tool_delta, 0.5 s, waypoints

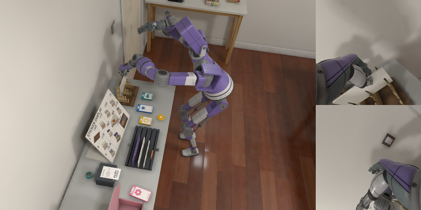R -32 1144 1690, -49 -6 -87, -84 29 46, 96, tips 15 -12 123, 21 106 124, 4 106 125, -13 107 122. L -188 1491 1590, -4 100 0, 98 4 -17, 1, tips 15 -39 125, 24 -55 125, 6 -55 125, -11 -43 56. Base. Camera 1675, 4 76 65, 100 -5 0

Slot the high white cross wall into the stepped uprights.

R500500500 L500502525500500500499t501487495i499506498m500507497r500500500 B500500500
